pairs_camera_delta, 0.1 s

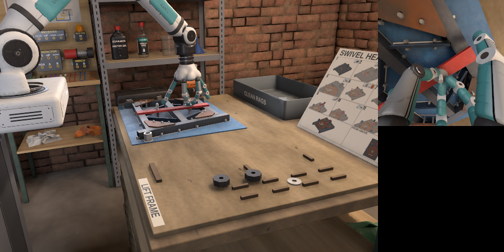R 1 -99 1266, 7 94 33, 30 30 -90, 17, tips 0 -16 145, 89 -29 145, 11 12 146, -9 14 145, -98 -32 142. Base. Camera 394, -4 -94 -33

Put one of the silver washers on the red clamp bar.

position x=+0 y=+4 z=+0 grip=-14 thumb thumb_x=+0 thumb_y=+26 thumb_z=-19 index index_x=+0 index_y=+0 index_z=+0 middle middle_x=-16 middle_y=-19 middle_z=-17 ring ring_x=+13 ring_y=-20 ring_z=-16 little little_x=-2 little_y=-1 little_z=-1 | base forward=+0 left=+0 turn_left=+0.0
